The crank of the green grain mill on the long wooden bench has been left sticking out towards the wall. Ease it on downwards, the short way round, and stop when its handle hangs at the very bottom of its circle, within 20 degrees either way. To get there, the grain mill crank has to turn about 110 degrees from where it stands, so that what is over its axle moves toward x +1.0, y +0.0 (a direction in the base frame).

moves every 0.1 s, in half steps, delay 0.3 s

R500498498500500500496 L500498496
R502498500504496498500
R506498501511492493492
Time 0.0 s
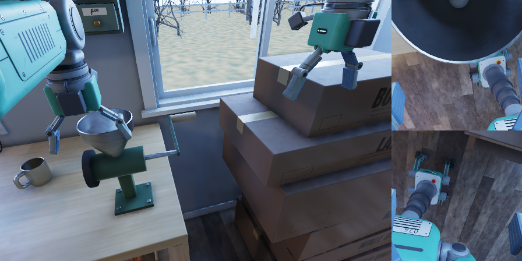C533 R558540337500600500595500532116e620514287 L447561330500600500595500532116e466518247

R508500503519486488500
R511502507525482484496
R507506511527480483500
R501510514529480483496
R498512516529478483500
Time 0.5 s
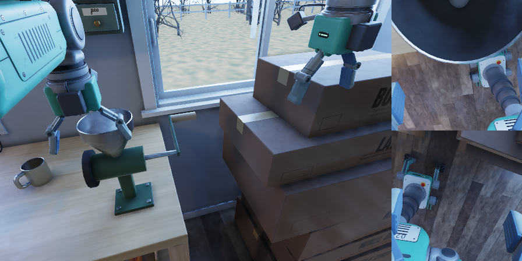C533 R560540339507599513591488540104e621513284 L447561330500600500595500532116e466518247

R493514515529478483496
R487516515529480483500e502500502
R484518518529480483496e506510522
R480520522529480485500e509516533
R478522522529478485496e508518539
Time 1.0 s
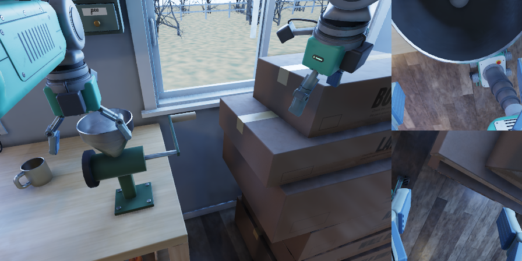C533 R559544343516591537579465550096e621511279 L447561330500600500595500532116e466518247

R474524521529478485500e502520544
R470526521529480485496e496518539
R466526521531480485500e484510526
R462528522531478487496
R458528522529478487500
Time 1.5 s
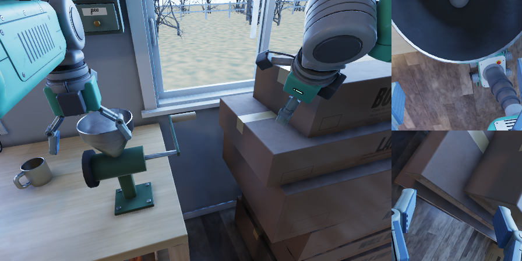C533 R553551350519575564562441551085e623515287 L447561330500600500595500532116e466518247

R458528524529480487496
R454530527529480487500
R452532527531478487496
R450532527531478487500e456510518
R448530527529478487500e452514523
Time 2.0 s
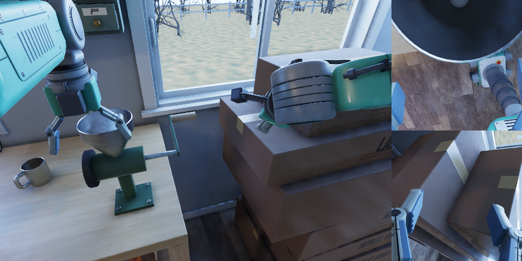C533 R542559357513552584544421542076e617516290 L447561330500600500595500532116e466518247

R447532529529478487500e448516521
R447530529531478487500e444520521
R445532529531478489500e442524526 L502496498
R445530529531478489500e440528528
R445530529531478489500e441534530
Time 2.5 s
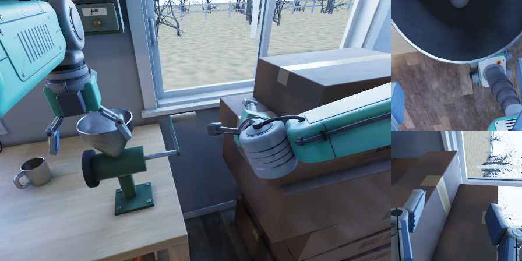C533 R526570366497523597525406523072e601519294 L447561330500600500595500532116e466518247

R443528532531478489500
R443526532531478489500
R443526532531478489500
R447522529529478491500
R454518527525482492500
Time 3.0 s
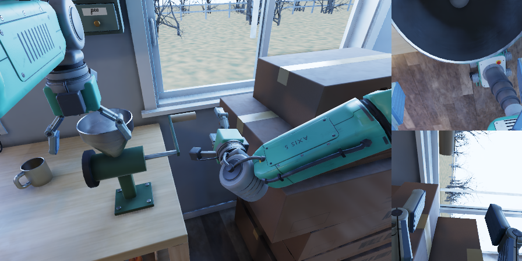C533 R510578375478496598512401499072e585527301 L447561330500600500595500532116e466518247

R468512521520486494500
R477506512514490497500
R488502505508494497500
hold
R504496500
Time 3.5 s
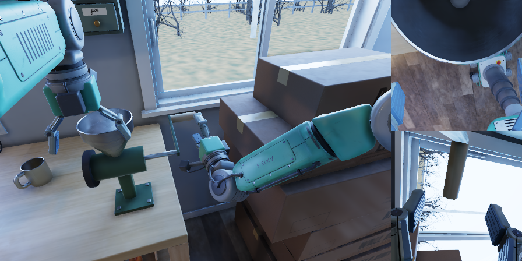C533 R498584381463479590507402480072e575537306 L447561330500600500595500532116e466518247

hold
hold
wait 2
R506494497
hold
hold
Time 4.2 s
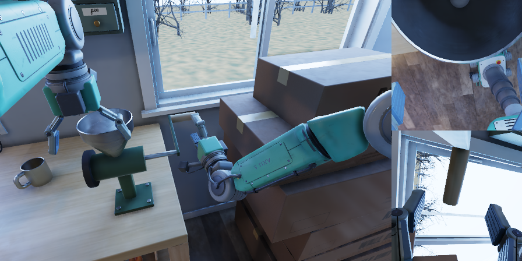C533 R497584381462478590506402479072e575538307 L447561330500600500595500532116e466518247

hold
R492494525502500500492
R481490550502502500478
R476490561500502500500
R477488556500502500464e488536525
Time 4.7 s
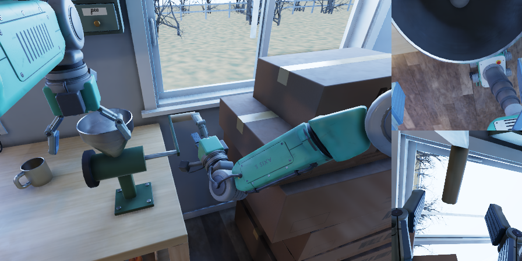C533 R498584381462478590506402479072e575537307 L447561330500600500595500532116e466518247

R482486546
R489488533
R498492516
hold
hold
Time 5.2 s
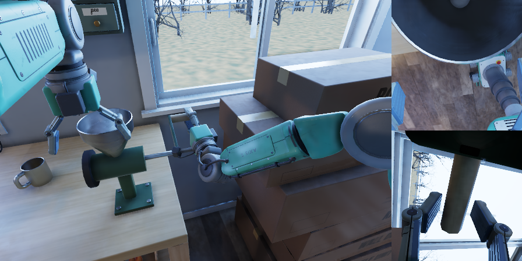C533 R492582396464477590506403478036e572545311 L447561330500600500595500532116e466518247

R502496498500500500464
hold
hold
hold
hold
hold
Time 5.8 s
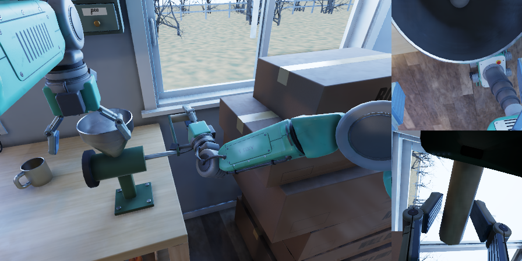C533 R491581398463478590506403478036e571546312 L447561330500600500595500532116e466518247

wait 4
R504494496
hold
hold
hold
R502504498492500499500
R502516502483500496500
R501532506473500493500
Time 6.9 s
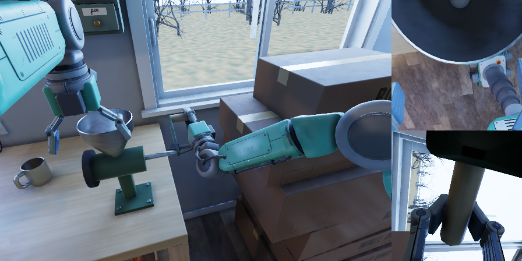C533 R491581398463478590506403478016e571546312 L447561330500600500595500532116e466518247

R501544506465500491500
R502546504463500490500
R502548500463500490500
R504548498463500490500
R505548493463498490500
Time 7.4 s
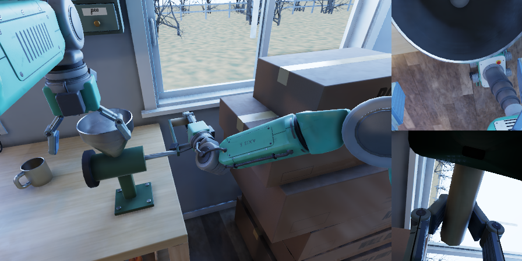C533 R490588400463499593500400499015e573544312 L447561330500600500595500532116e466518247

R505544491465498491500
R507542487467500491500
R507536485469500491500
R507532485471500493500
R508530483473500493500
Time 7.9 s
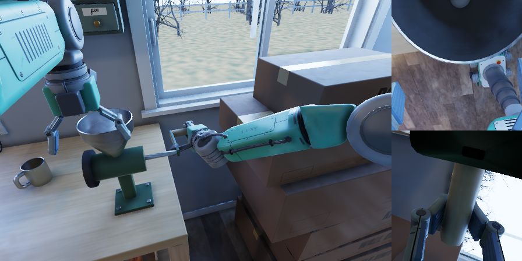C533 R490600399464532588491405531015e574542311 L447561330500600500595500532116e466518247

R508528483475500494500
R508528481475500494500e514520525
R510528479473500493500
R510530475469500493500
R511532471467500491500 L504496496
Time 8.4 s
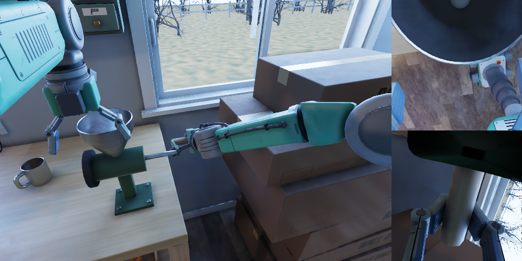C533 R491609396468556576484418554015e574543312 L447561330500600500595500532116e466518247

R513532467465500491500
R513532465465500491500
R514528462465500491500
R514526460463500490500
R516522458463500490500
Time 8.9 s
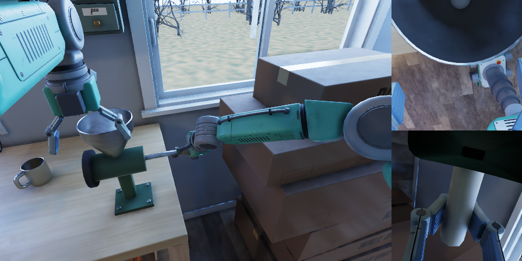C533 R492617391473577558479436574015e578549318 L447562330500600500595500532116e466518247

R516520456463500490500
R516516454463500490500
R516514454463500492500
R518510454465500491500
R517508452465500489500
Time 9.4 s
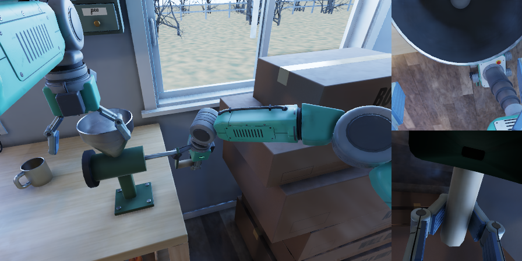C533 R495624382481594530474466590015e579557323 L447562330500600500595500532116e466518247

R517504450463500490500
R517500450463500492500
R514496458471500493500e480538506
R513494469479500494500
R510492479488500497500
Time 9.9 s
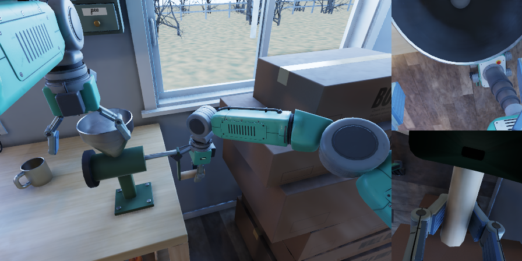C533 R498628371490599497472500596015e576564325 L447562330500600500595500532116e466518247

hold
R505492493
hold
R504496496
hold
hold
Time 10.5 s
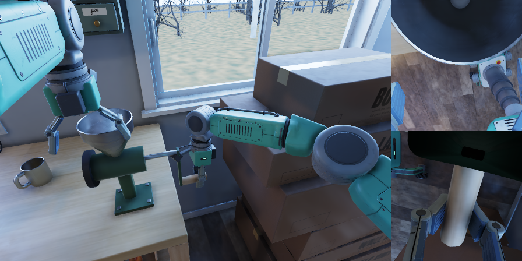C533 R500628367494599484473513595015e573569326 L447562330500600500595500532116e466518247

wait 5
R504496498500500500529
hold
hold
hold
hold
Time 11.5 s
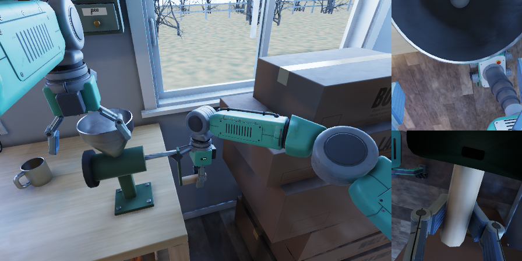C533 R500628367493599484473513595015e573569326 L447561330500600500595500532116e466518247

hold
hold
hold
R504498498500500500540
R504484498
R506460501
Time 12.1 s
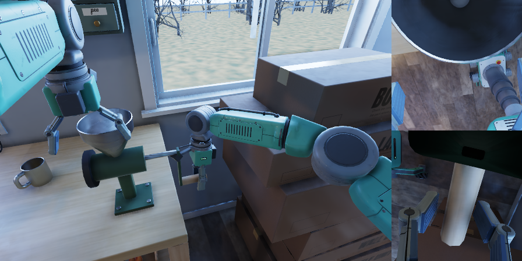C533 R500628367493599484473513595045e573569326 L447561330500600500595500532116e466518247

R509432505
R509414507
R509410509
R509422509
R507442505
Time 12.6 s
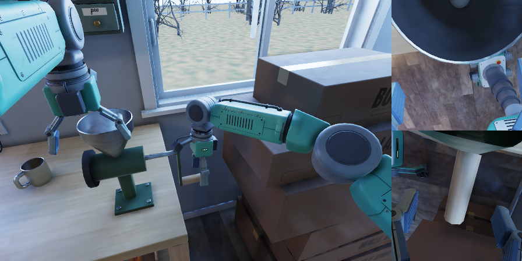C533 R501615368493599484473513595085e571566323 L447561330500600500595500532116e466518247

R506462501
R506480497
hold
hold
hold
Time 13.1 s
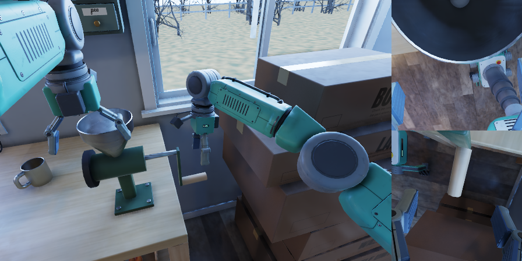C533 R501601371493599484473513595085e560568317 L447561330500600500595500532116e466518247

hold
R505498493
hold
hold
hold
hold
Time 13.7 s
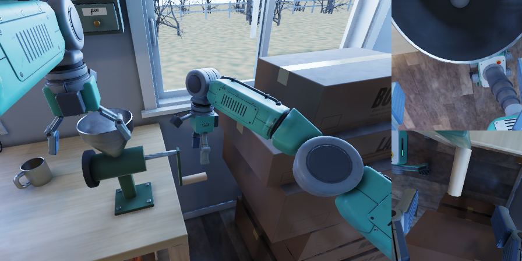C533 R501601371494599484473514595085e560568317 L447561330500600500595500532116e466518247

hold
hold
hold
hold
hold
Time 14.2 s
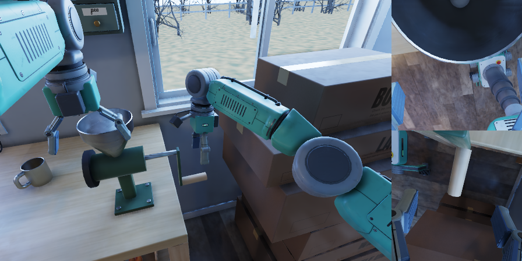C533 R501601371494599484473514595085e559568317 L447561330500600500595500532116e466518247

hold
hold
